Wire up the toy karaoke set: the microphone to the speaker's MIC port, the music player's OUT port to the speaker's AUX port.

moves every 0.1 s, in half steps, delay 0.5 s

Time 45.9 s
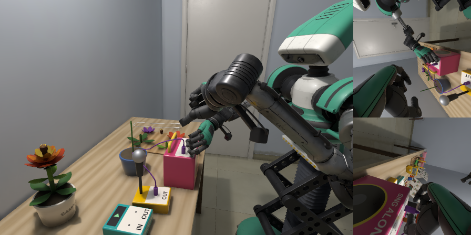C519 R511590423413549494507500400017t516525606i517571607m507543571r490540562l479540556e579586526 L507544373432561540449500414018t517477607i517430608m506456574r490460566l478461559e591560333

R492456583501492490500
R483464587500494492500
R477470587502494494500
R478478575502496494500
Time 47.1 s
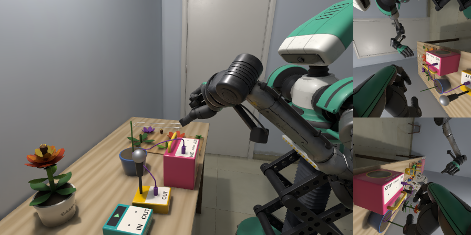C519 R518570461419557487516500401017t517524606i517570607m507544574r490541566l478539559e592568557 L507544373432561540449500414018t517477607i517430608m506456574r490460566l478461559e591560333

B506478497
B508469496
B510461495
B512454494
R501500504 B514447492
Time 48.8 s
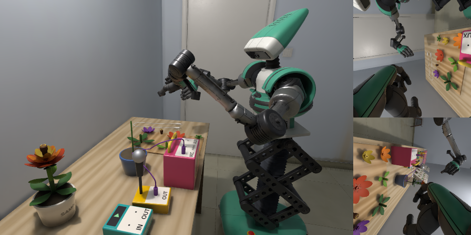C519 R504570541418557492509500400017t517524606i517570607m507544574r490541566l478539559e585568636 L486544454435562545444500417018t517477607i517430608m506456574r490460566l478461559e567560412

B507474496
B505483497
B502492499
hold
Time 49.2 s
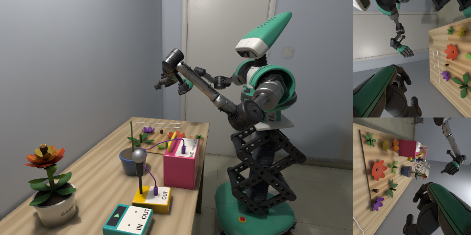C519 R500570568418557494507500400017t517524606i517570607m507544574r490541566l478539559e583568659 L481544482436562546442500419018t517477607i517430608m506456574r490460566l478461559e561560436

hold
hold
hold
hold
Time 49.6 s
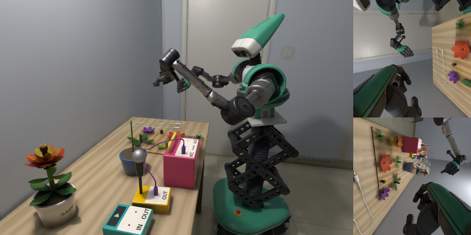C519 R499570580418557495506500400017t517524606i517570607m507544574r490541566l478539559e583568668 L478544494437562547441500419018t517477607i517430608m506456574r490460566l478461559e559560445

hold
hold
hold
R500510500e498516498 L500510500e490522513
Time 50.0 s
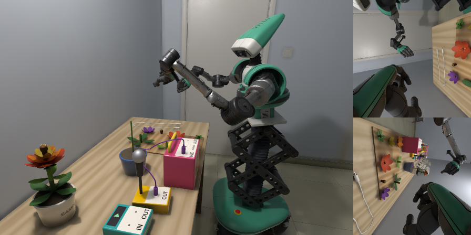C519 R499570579418557495506500400017t517524606i517570607m507544574r490541566l478539559e583568667 L479544492437561547441500419018t517477607i517430608m506456574r490460566l478461559e559560445

R498528502e495540495 L498528502e476556524
R498546500500500498500e490560496 L496546501500500498500e469576529
R496548499e488564498 L494550499e472578526
R498538500e488560498 L498540500e472568522
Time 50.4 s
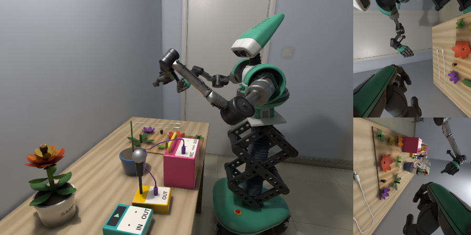C519 R499570579418557495506500400017t517524606i517570607m507544574r490541566l478539559e583568667 L479544493437561547441500419018t517477607i517430608m506456574r490460566l478461559e559560445

R504520499500500502500e488548500 L504522501e475554518
Re492526499 L508502499500500502500e481528515
R504494501 L506492499e492508509
R502494500
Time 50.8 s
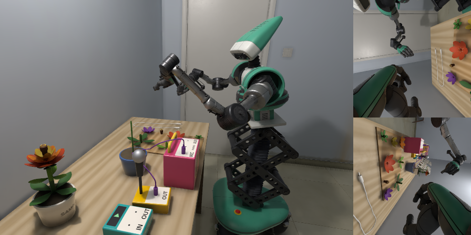C519 R499577579419558495506500400017t517524606i517570607m507544574r490541566l478539559e582579667 L478552493437562547441501419018t517477607i517430608m506456574r490460566l478461559e554574450

hold
hold
R498502502499500492500t500502500i500498500 L499506506495496491500t500497500i500502500e503490492
R498502502499502482500t500503499i500497499 L502508512493494483500t500497499i501503499e505478483
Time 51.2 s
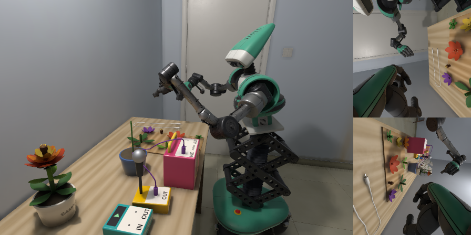C519 R499581579418557495506500400017t517524606i517570607m507544574r490541566l478539559e580585667 L478556493437561547441501420018t517477607i517430608m506456574r490460566l478461559e550582453

R497504504501504472500t500502500i500498500 L506514525490490474500t500498500i500502500e507472479
R495508507499504465500t500503499i500497499 L508528536487488468500t500498499i500503499r500500499e502480490
R492508509500504464500t501500501i500500501 L509534542487488466500t500494498i501506498m500500497r500500497l501499498e493490505
R494512509500504462500 L511538546487488466500t500501500i500501500m500500501r499500500l501500500
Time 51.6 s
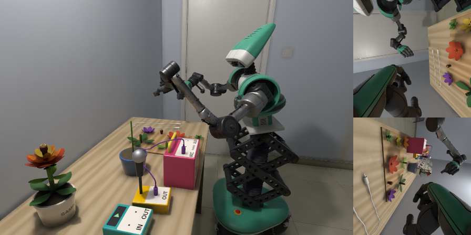C519 R499581579419558495506500400017t517524606i517570607m507544574r490541566l478539559e579585666 L479556493437562547441501419018t517476607i517430608m506456574r490460566l478461559e550581453

R494512509500504462500 L510540550487488466500t500502501i500498501m500500501r500500501l500500501
R494514511500504464500 L512542553487488466500
R492516511500502464500 L511544555487488466500
R492518511500504464500 L511546555487488466500
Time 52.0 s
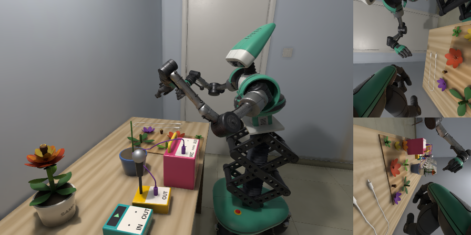C519 R498583580433574496503498400012t517527606i517566607m507544574r490541566l478539559e573583663 L480561498448578536448505415013t517473606i517434607m506456574r490460566l478461559e550576451

R494518511500504464500 L511550555487486466500
R494520511500504464500 L511550556487486466500
R494520511500504464500 L513550559487488466500
R494522511500504464500 L513552559487488466500
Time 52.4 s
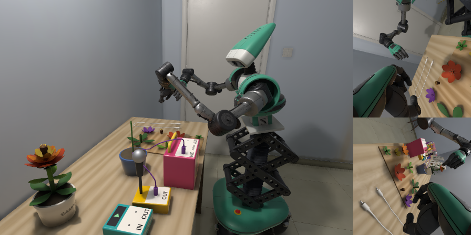C519 R498586582456590497500497400014t518526607i517567608m507544574r490541566l478539559e567581659 L484570509468592523458508410014t517474606i518433607m506456574r490460566l478461559e546577456

R494526511500504464500 L513554559487488466500
R494528511500504464500 L512556561487488466500
R494532513500504464500 L512558561487488468500
R496536514500504464500 L512560561487488468500
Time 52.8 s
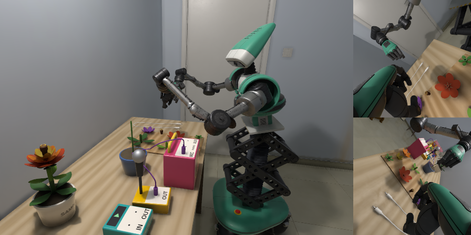C519 R498591585483598497496497400014t518526607i517567608m507544574r490541566l478539559e562580654 L487581521491599511470508405014t517474607i518433607m506456574r490460566l478461560e542579463

R498542512500504464500 L511556555489488470500
R498546510501504466500 L508548548492490476500
R501550508501502472500 L506540535496494487500
R505552505500502478500 L506530525499498496500
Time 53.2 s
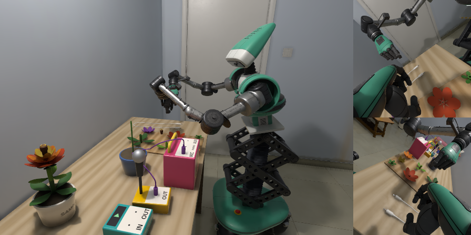C519 R497597587510599497493497400014t518526607i517567608m507544574r490541566l478539559e558580649 L491594533517599502480505402014t517474607i518433607m506456574r490460566l478461560e539583472

R508546503500502488500 L506518513
R508536501501500496500
R506520501 L500498500
hold
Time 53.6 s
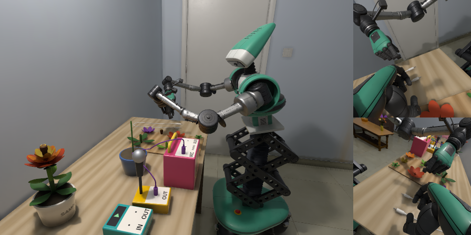C519 R498606590536593495490499401014t518526607i517567608m507544574r490541566l478539559e555582643 L494605544537593496488500401014t517474607i518433607m506456574r490460566l478461560e537586481

hold
hold
R500500500
hold
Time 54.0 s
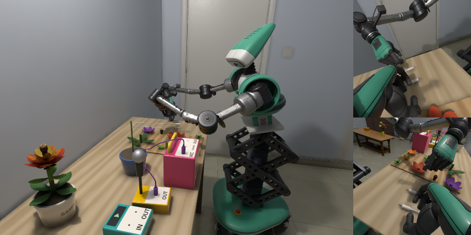C519 R499615590544590495489500401014t518526607i517567608m507544574r490541566l478539559e556585642 L495609547537593496489500401014t517474607i518433607m506456574r490460566l478461560e538587481

L502500500
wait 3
R506516491501502494500
R509534479500502490500
R512548476498502488500e500516488
R512550478498502489500
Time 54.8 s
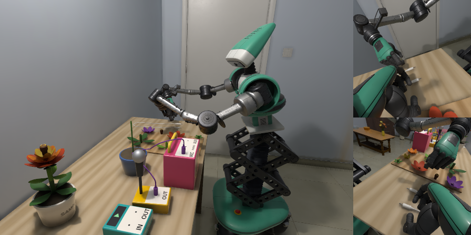C519 R499616590544590495489500401014t518526607i517567608m507544574r490541566l478539559e556585642 L495608547537593496489500401014t517474607i518433607m506456574r490460566l478461560e538587481

R506544485
R504532488
R503522492
R503514496
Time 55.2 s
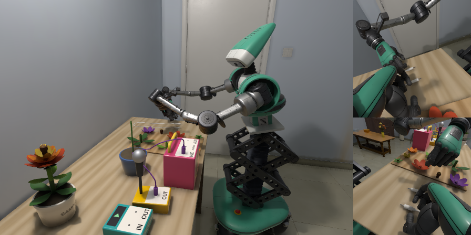C519 R501622587549587494488500401014t518526607i517567608m507544574r490541566l478539559e556587640 L495608547537593496489500401014t517474607i518433607m506456574r490460566l478461560e538587481

R500506498
hold
Rt499500500
Ri500501500
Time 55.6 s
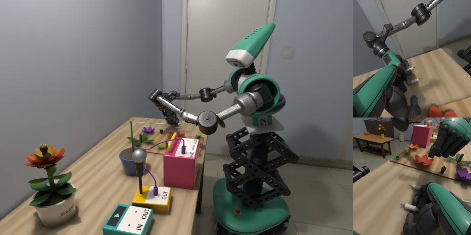C519 R502630584551586493487500401014t518526607i517567608m507544574r490541566l478539559e556590638 L495608547537593496489500401014t517474607i518433607m506456574r490460566l478461560e538587481

Rt499503500i500497500
R500502500t499506500i500495500
R500504498
R500506498i501495500
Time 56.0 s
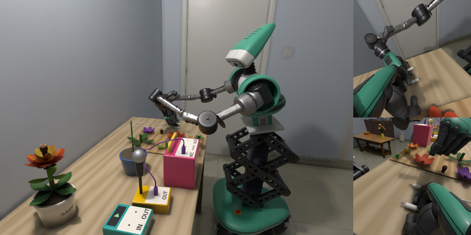C519 R502631584551586493487500401014t518526607i517567608m507544574r490541566l478539559e556590638 L495608547537593496489500401014t517474607i518433607m506456574r490460566l478461560e538587481

Ri501495500
Ri500495500
Rt499502500i500495500
Rt499504500i500495500
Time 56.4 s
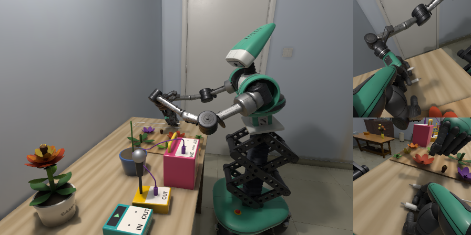C519 R502631584551586493487500401008t518530607i518563608m507544574r490541566l478539559e556590638 L495608547537593496489500401014t517474607i518433607m506456574r490460566l478461560e538587481

Rt499504500i500495500
Rt499502499i500498499
Rt500506497i501495497m500500498r500500498l500500498
R502502502t500510495i502491495m500500497r500500497 L500500502
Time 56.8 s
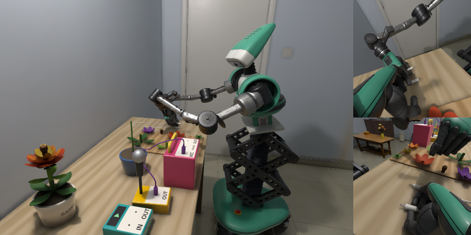C519 R502631584551586493487500401004t518532606i518558608m507544574r490541566l478539559e556590638 L495608547537593496489500401014t517474607i518433607m506456574r490460566l478461560e538587481

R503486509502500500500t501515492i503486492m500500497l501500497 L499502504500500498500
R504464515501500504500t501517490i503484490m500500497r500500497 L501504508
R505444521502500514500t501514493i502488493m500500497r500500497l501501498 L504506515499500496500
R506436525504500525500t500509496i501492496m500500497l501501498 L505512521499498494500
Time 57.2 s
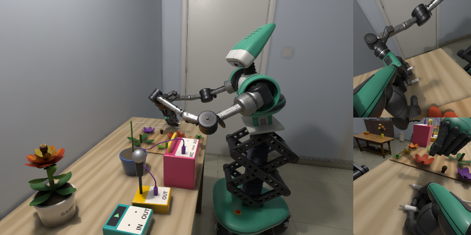C519 R502631584551586493487499401001t518533606i519556607m507544573r490541565l478539559e556590638 L495608547537593496489500401014t517474607i518433607m506456574r490460566l478461560e538587481

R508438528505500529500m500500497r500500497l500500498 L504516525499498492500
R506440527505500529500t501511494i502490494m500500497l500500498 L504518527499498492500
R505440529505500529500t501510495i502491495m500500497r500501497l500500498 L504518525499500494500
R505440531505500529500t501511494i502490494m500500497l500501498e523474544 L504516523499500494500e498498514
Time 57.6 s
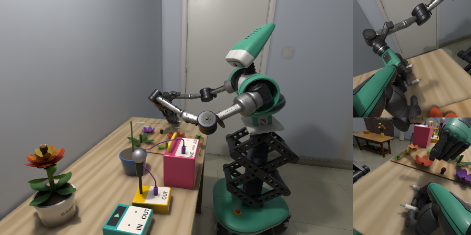C519 R502624586547588494487500401000t518535606i519555607m507544569r490541562l479540556e558589642 L495609549539592496489500401014t517474607i518433607m506456574r490460566l478461560e537587483

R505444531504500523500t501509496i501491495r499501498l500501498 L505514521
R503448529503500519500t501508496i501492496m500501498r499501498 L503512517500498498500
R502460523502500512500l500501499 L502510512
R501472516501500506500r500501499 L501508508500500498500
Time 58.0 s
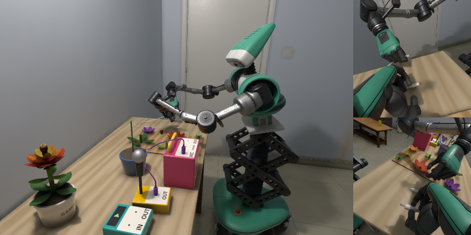C519 R503611593525597498487502401000t517534606i519555608m507544565r490541559l479540553e563586652 L496613554544590495490500401014t517474607i518433607m506456574r490460566l478461560e537588488

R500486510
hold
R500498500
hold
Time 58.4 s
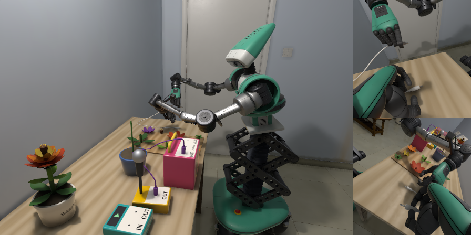C519 R503601599510599501486503401001t517534606i519555608m507545563r490542556l478541551e567581659 L497616558546588495490500400014t517474607i518433607m506456574r490460566l478461560e536588490

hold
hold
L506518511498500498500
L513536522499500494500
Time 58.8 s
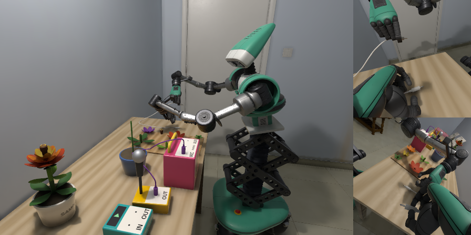C519 R503599600510600501486503401001t517534606i519555608m507545562r490543556l478542551e567580660 L497616558547588495490500400014t517474607i518433607m506456574r490460566l478461560e536588491

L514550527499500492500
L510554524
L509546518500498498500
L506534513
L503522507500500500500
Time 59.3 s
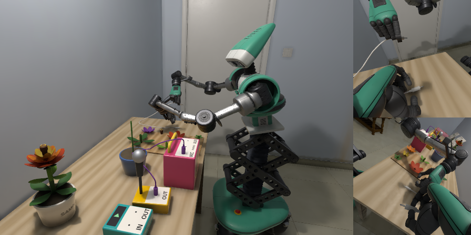C519 R503599600510600502486503401001t517534606i519555608m507545562r490543556l478542551e567580660 L498619560548587495490500400014t517474607i518433607m506456574r490460566l478461560e537590492

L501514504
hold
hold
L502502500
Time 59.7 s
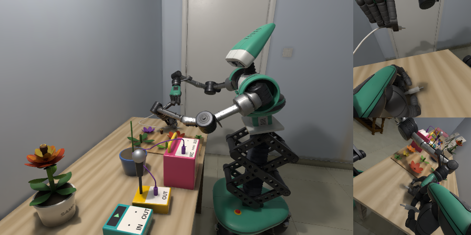C519 R503599600510600502486503401001t517534606i519555608m507545562r490543556l478542551e567580660 L500629564551586495491500400014t517474607i518433607m506456574r490460566l478461560e538593496

hold
hold
Lt500497500i500503500
Lt500495500i500505500
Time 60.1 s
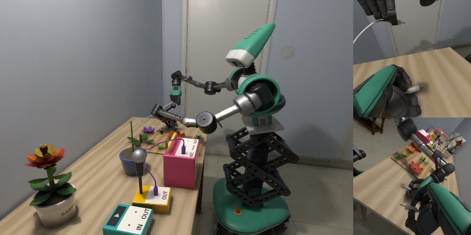C519 R503599600510600502486503401001t517534606i519555608m507545562r490543556l478542551e567580660 L500632565551586495491500400015t518474606i518433607m506456574r490460566l478461560e538593497

hold
L500502500i500505500
Lt499498500i500505500
Lt499498500
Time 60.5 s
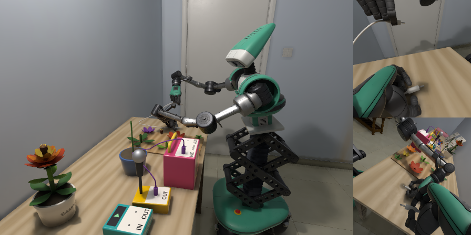C519 R503599600510600502486503401001t517534606i519555608m507545562r490543556l478542551e567580660 L500632565551586495491500400014t518474606i518433608m506456574r490460566l478461560e538593497

Lt499497500i500505500
Lt499497500i500505500
Lt499496500
Lt500498499i501502499
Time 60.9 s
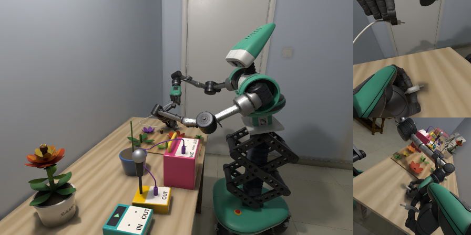C519 R503599600510600502486503401001t517534606i519555608m507545562r490543556l478542551e567580660 L500632565551586495491500400006t518469606i518440608m506456574r490460566l478461560e538593497

Lt500494498i501506497m500500498r500500498l501500498
Lt501491496i502509495m500500497r500500497
Lt501490496i502509495m500500497r500500497l501500497
Li502509495m500500497r500500497
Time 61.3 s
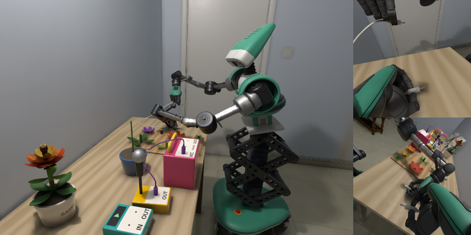C519 R503599600510600502486503401001t517534606i519555608m507545562r490543556l478542551e567580660 L500632565551586495491500400002t518467606i518443608m507456574r490460566l478461560e538593497

L502502500m500500497r500500497l501500498
Lt500490495m500500497r500500497l501500498
Lm500500497r500500497l500500498
hold
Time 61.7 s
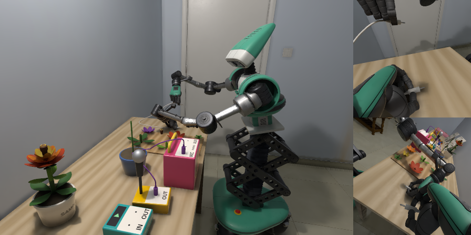C519 R503599600510600502486503401001t517534606i519555608m507545562r490543556l478542551e567580660 L500632565551586495491500400000t518466606i519445608m507456571r490460563l479461557e538593497

Lm500500497r500499497l500500498
hold
Lm500500497l500499498
R500496500502498502500 L500498500t501488494i501511494m500499498r499499499
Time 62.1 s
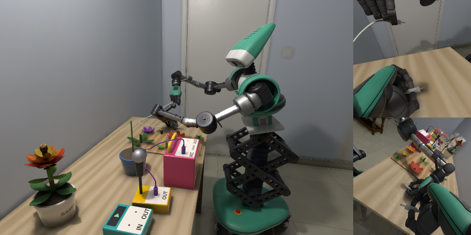C519 R503599600510600502486503401001t517534606i519555608m507545562r490543556l478542551e567580660 L500632565551586495491500400000t518466606i521444608m507456567r490460560l479461554e538593497

R502486500501498504500 L500482500t501483491i501516490l500499499
R502472502501500506500 L502460500t501485492i502514492r500499499l500499499
R501460504500500510500 L502438498501500504500t501490494i502510494m500500499r500499499
R501454504500498512500 L501420496502502512500t500492496i501508496l500499499
R504448503499496516500 L499402494505502521500r500498499e489474468
R502444502499496518500 L501392494505502529500t501490495i502509495
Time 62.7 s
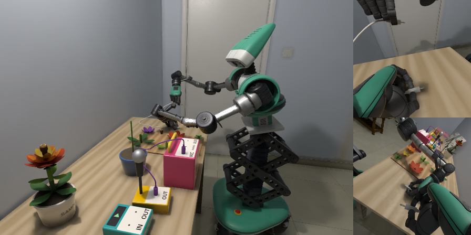C519 R503598600509600502487503401001t517534606i519555608m507545562r490543556l478542551e567580660 L500632565551586495491500400000t518465606i519445608m507455563r490459557l479460552e538593497

R501438504500498522500 L500392490504502535500t501491495i502508495
R501436504500498526500 L498396488506504537500t501490495i502510494
R499436504499496528500 L498404486506504537500t501488494i501511493
R497440504500496526500 L497412483506504537500t502486492i501513492
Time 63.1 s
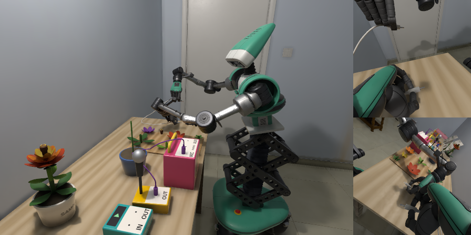C519 R503590601501600503488503401001t517534606i519555608m507545562r490543556l478542551e567577661 L500617565545589496490500401001t518466606i519445608m507455562r490458556l478459551e537589492

R497444504502496527500e506478511 L495418481506504537500t502491495i498508495
R498446502502496527500 L493422479506502537500i498507496
R498446502499496528500 L492426476506502537500
R495448503499496528500 L490430472506504537500
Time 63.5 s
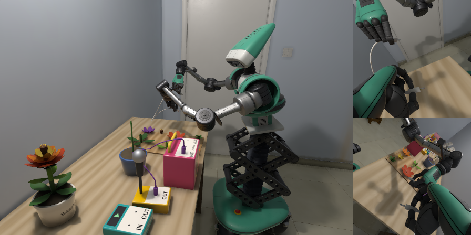C519 R503576602483598502489501401001t517534606i519555608m507545562r490543556l478542551e568573663 L498595563520598499487502401001t517466607i522445608m507455562r490456555l478458551e535583485

R493450503500496526500i502492495 L489432470506504537500
R494452501500496526500 L487434468508504538500
R492452501501496529500 L484436463508504538500
R492450501501496529500 L483438457506504537500
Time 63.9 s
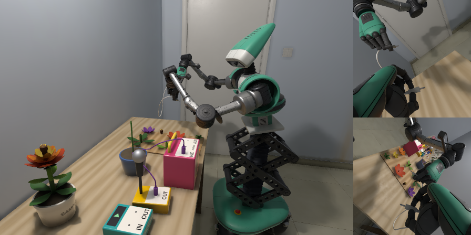C519 R501564602463593503493500400001t517534606i519555608m507545562r490543556l478542551e569569665 L496577559492600504485503401001t517466607i520445608m507455562r490456555l478458551e534577480

R490448500500496526500 L479438452506502539500
R488448500500496526500 L476438446506502539500
R486448500499496528500 L472438437506504537500e519488456
R486448500499496528500 L467438428506504537500
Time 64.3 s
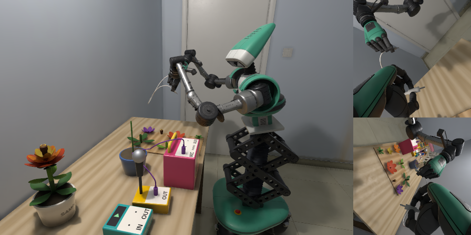C519 R499553603445583501496499400001t518534606i520555608m507545562r490543556l478542551e570567666 L492562552464593510481503402001t518466606i519445608m507455562r490456555l478458551e535573473

R484448499500496524500 L462440419506502535500
R484450499501498520500 L460448419505502531500
R484454499501498518500 L463458425504502523500
R486460500501498516500 L468466434503500517500
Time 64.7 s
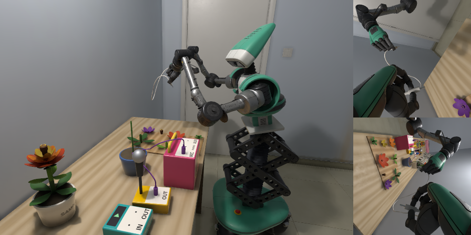C519 R496541603429570500499499400001t518534606i520555608m507545562r490543556l478542551e569566666 L486548542439578515478502402001t518466606i519445608m507455562r490456555l478458551e538571465

R488466500500498512500 L476474448502500512500
R490472498499498508500 L484482463501500508500
R494484499499500506500 L491492480
hold
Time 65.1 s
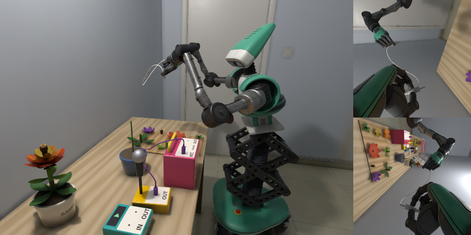C519 R492530603418557499501500400001t518534606i520555608m507545562r490543556l478542551e567563664 L477535525423560520475500403001t518466606i519445608m507455562r490456555l478458551e542570458

L500498500
hold
hold
hold
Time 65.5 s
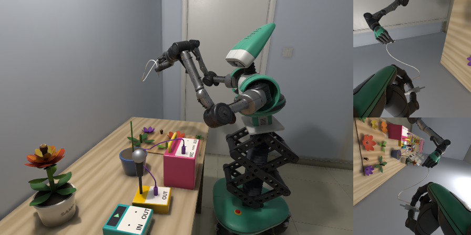C519 R490523603414550497503500400001t518534606i520555608m507545562r490543556l478542551e565562663 L472530515418554521475500403001t518466606i519445608m507455562r490456555l478458551e544569456

hold
hold
hold
B499503499
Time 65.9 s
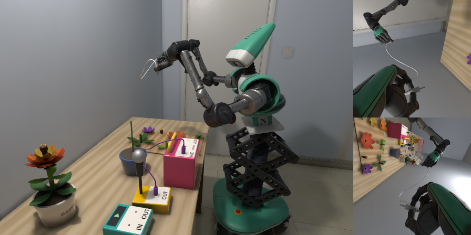C519 R489523603413550498502500400001t518534606i520555608m507545562r490543556l478542551e565562663 L472530514418554521475500403001t518466606i519445608m507455562r490456555l478458551e543569456

B497509498
B494516498
B492523497
B490529496
